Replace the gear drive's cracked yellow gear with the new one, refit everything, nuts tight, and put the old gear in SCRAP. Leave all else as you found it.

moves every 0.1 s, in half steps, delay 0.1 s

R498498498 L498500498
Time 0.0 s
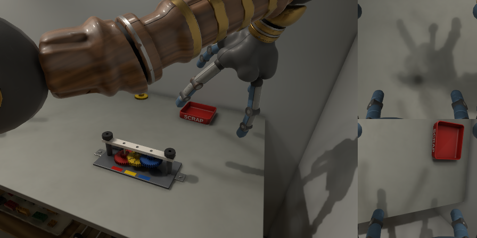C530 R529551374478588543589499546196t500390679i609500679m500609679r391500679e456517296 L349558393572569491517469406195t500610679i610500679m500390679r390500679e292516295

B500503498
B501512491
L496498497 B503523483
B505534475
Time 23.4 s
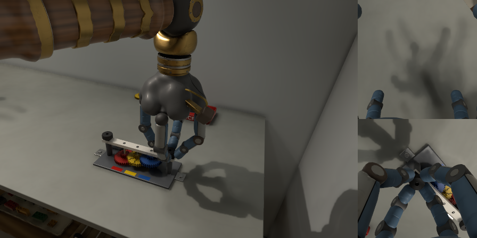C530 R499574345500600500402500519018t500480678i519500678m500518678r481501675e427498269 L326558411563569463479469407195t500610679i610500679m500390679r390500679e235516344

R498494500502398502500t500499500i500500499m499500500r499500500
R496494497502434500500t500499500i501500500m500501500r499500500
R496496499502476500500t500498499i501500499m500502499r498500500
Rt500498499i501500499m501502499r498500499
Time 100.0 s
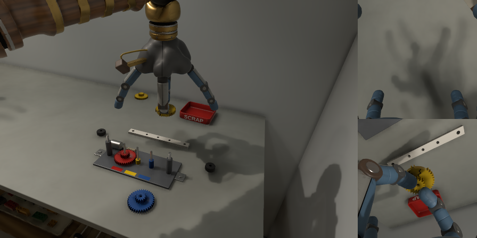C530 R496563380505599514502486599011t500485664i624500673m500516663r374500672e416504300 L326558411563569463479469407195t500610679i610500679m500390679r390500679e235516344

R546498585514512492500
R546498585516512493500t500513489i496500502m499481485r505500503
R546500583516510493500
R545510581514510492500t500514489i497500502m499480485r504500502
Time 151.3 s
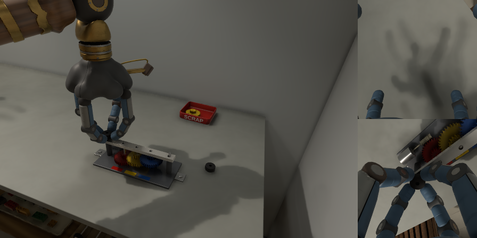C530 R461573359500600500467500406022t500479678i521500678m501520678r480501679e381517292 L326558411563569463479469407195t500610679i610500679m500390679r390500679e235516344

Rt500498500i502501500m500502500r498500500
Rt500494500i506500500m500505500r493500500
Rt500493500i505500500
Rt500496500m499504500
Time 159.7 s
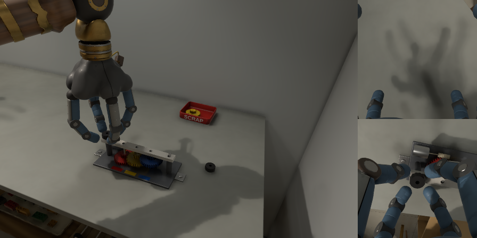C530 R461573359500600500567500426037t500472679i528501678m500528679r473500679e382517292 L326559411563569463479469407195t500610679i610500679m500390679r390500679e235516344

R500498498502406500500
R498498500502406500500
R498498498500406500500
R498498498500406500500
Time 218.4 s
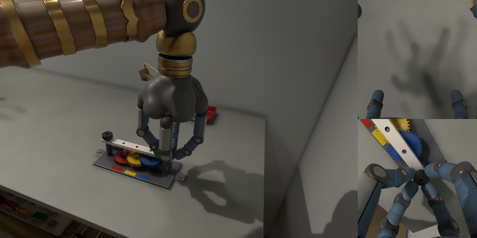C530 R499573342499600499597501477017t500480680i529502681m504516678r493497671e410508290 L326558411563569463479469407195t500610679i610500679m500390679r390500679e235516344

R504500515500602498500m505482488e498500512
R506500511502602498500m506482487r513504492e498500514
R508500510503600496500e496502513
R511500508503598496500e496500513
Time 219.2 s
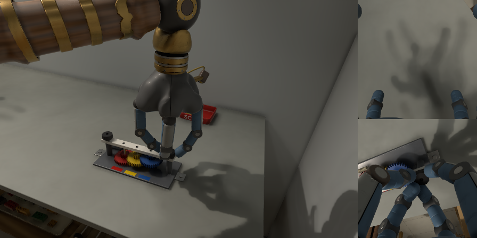C530 R497573345499600499505499400009t500484678i527501681m494512675r492502671e407509295 L325559412563569463480469407195t500610679i610500679m500390679r390500679e235516344

Rt500514492i472500485m504483490r510499494
Rt500505497i490500496m502494497r504500498
R513502498t500499500i501500500m500501500r499500500
Rt500499500i501500500r499500500
Rt500499499i502500500m501502500r498500500
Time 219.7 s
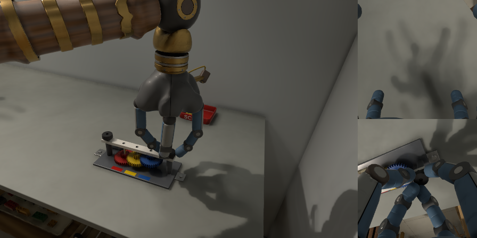C530 R498573345499600500505500400013t500481679i528500681m492514675r490502672e407509295 L325559412563569463479469407195t500610679i610500679m500390679r390500679e235516344

Rt500499499i503500500m502502500
Rt500495499i505500499m504506500r494500501
Rt500492499i502500498m504509501r487500504
Rt500492499i499500498m505511502r483499506
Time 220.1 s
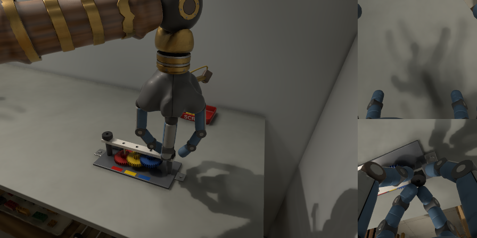C530 R499573345500600500504500400022t500477678i531500681m494519676r485501672e408509295 L326559411563569463479469407195t500610679i610500679m500390679r390500679e235516344

Rt500496501i497500499m505508503r480499508
Rm504504502r489499505
Rt500501501r500500502
Rr504500500
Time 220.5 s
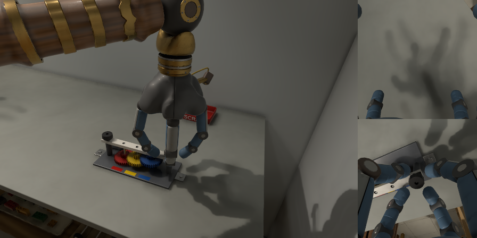C530 R499573345500600500504500400037t500471679i529500679m499528679r468500679e408509295 L326558411563569463479469407195t500610679i610500679m500390679r390500679e235516344

Rr505500500
Rr503500499
R498492500t500497500i502500500m500503500r498500500
R498464500t500492500i508500500m500508500r491500500
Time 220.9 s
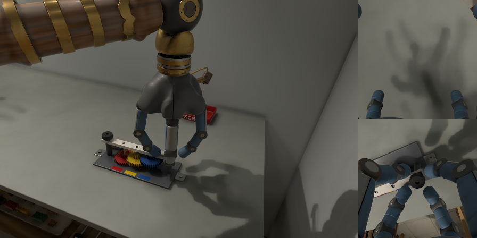C530 R499573345500600500504500400036t500472679i529500679m500528679r472500679e407509295 L326558411563569463479469407195t500610679i610500679m500390679r390500679e235516344

R498434500499494496500t500486500i513500500m500514500r486500500
R496432499494480487500t500483500i517500500m500517500r483500500
R494444499488466478500t500482500i518500500m500519500r482500500
R494452499487458471500t500483500i519500500m500519500r481500500
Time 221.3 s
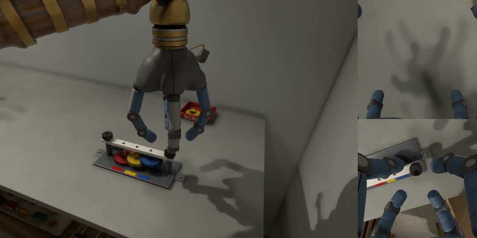C530 R499561345507600498515496401067t500456679i542500679m500542679r458500679e406510295 L326558411563569463479469407195t500610679i610500679m500390679r390500679e235516344

R494452499489456470500t500483500i519500500m500519500r481500500
R494452497491458468500t500483500i519500500m500519500r481500500
R494454497494458466500t500482500i519500500m500519500r481500500
R492454499498458467500t500482500i519500500m500519500r481500500
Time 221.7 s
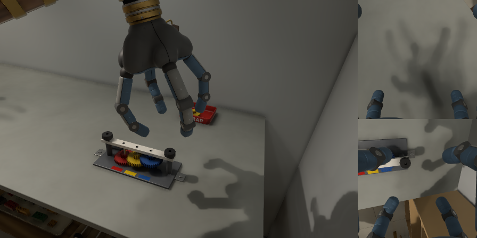C530 R499550345532595496543482411111t500434679i565500679m500565679r435500679e396514292 L326559411563569463479469407195t500610679i610500679m500390679r390500679e235516344

R494454497500458467500t500482500i519500500m500519500r481500500
R495458495504456468500t500482500i519500500m500519500r481500500
R495464495506456467500t500482500i519500500m500518500r481500500
R497468493510458467500t500482499i518500499m500518499r482500499
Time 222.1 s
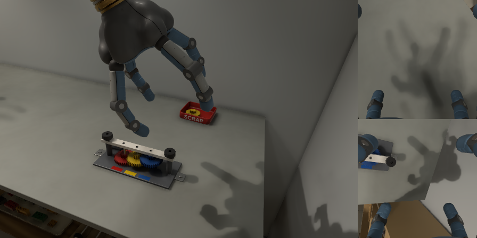C530 R499541345552584512564470429158t500411679i588500680m500588679r412500680e380518288 L326558411563569463479469407195t500610679i610500679m500390679r390500679e235516344

R497472493511462470500t500485500i518500499m500518500r482500499
R499484494507478481500t500489500i513500499m500513500r487500499
R498496498t500493500
hold
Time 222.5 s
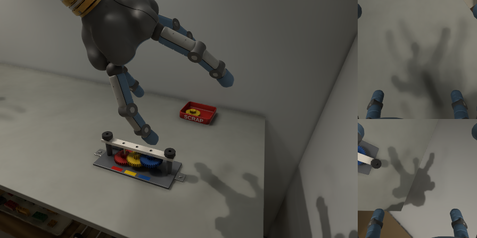C530 R499535345562573529572461443196t500392679i609500679m500609679r391500678e366519286 L325558411563569463479469407195t500610679i610500679m500390679r390500679e235516344

R498500500500500500500
R498498498
hold
hold
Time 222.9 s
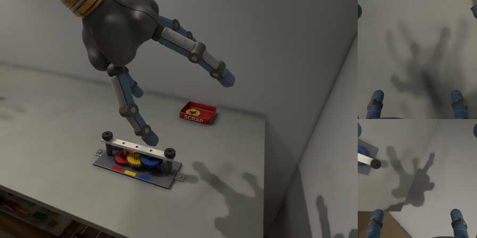C530 R499536345562573529573461443196t500390679i610500679m500609679r390500678e366519286 L326559411563569463479469407195t500610679i610500679m500390679r390500679e235516344

hold
hold
hold
hold
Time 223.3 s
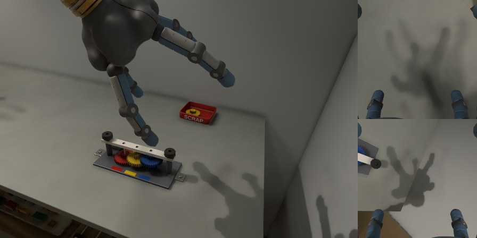C530 R499536345562573529572461443196t500390679i610500679m500609679r390500678e366519286 L326559411563569463479469407195t500610679i610500679m500390679r390500679e235516344

hold
hold
hold
hold
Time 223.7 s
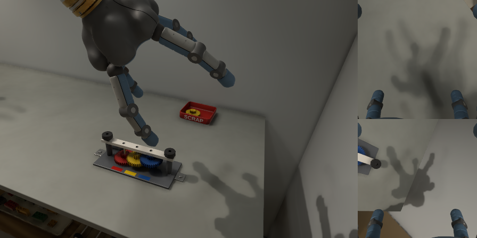C530 R499536345562573529572461443196t500390679i610500679m500609679r390500678e366519286 L326559411563569463479469407195t500610679i610500679m500390679r390500679e235516344

done
